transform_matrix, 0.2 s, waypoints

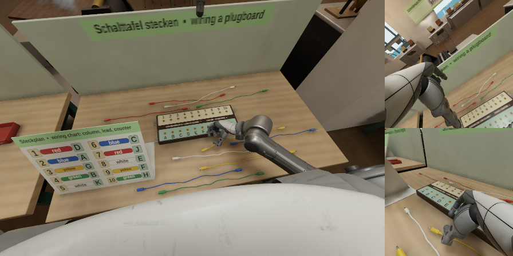R 406 -160 872, -18 49 -85, 94 35 0, 13, tips 16 30 122, 18 72 124, 7 47 80, -11 43 71. L 552 -106 1361, 0 0 -100, -100 0 0, 73, tips 9 10 133, 16 -112 134, 6 -47 80, -11 -44 71. Base. Head -10 59. Camera 121 -15 1498, 50 -9 -86, -18 -98 0
right matrix: -0.299 0.937 -0.184 0.406 0.798 0.351 0.491 -0.160 0.524 0.000 -0.852 0.872; gripper: 0.013; thumb: 0.016 0.030 0.122; index: 0.018 0.072 0.124; middle: 0.007 0.047 0.080; ring: -0.011 0.043 0.071
left matrix: 0.000 -1.000 -0.002 0.552 -1.000 0.000 0.002 -0.106 -0.002 0.002 -1.000 1.361; gripper: 0.073; thumb: 0.009 0.010 0.133; index: 0.016 -0.112 0.134; middle: 0.006 -0.047 0.080; ring: -0.011 -0.044 0.071
base: 0.000 0.000 0.000
head: -0.181 1.030

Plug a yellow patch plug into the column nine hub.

right matrix: -0.227 0.962 -0.154 0.389 0.793 0.274 0.544 -0.154 0.565 0.002 -0.825 0.852; gripper: 0.014; index: 0.017 0.072 0.124
left matrix: 0.001 -1.000 -0.001 0.552 -1.000 -0.001 0.002 -0.106 -0.002 0.001 -1.000 1.361; gripper: 0.074; index: 0.016 -0.113 0.135; middle: 0.007 -0.047 0.081; ring: -0.010 -0.043 0.072
